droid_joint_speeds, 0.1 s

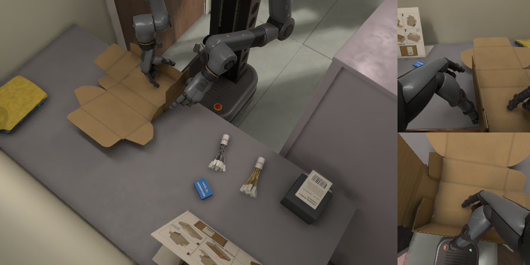R joints 12 12 -39 110 20 -93 75, 445 15 41, -39 47 -79, 82 -23 -53, 64, tips 17 -11 122, 28 95 126, 6 44 75, -13 40 67. L joints -10 16 -16 125 13 -62 48, 512 157 96, 16 -53 -83, -96 -28 -1, 76, tips 16 18 119, 29 -105 124, 6 -44 75, -13 -40 67. Torso joints 651. Base. Camera 1023 600 1146, -37 -26 -89, -59 81 1

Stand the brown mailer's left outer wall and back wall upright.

[-0.01, 0.01, 0.00, 0.02, -0.01, 0.00, 0.00, 0.35, 0.000, 0.000, 0.000, 0.000, 0.000, 0.000, 0.000, 0.000, 0.000, 0.000, 0.000, 0.000, 0.34, 0.05, 0.21, -0.34, 0.74, -0.30, -0.03, 0.22, 0.000, 0.000, 0.000, 0.000, 0.000, 0.000, 0.000, 0.000, 0.000, 0.000, 0.000, 0.000, 0.000, 0.000, 0.000, 0.00]
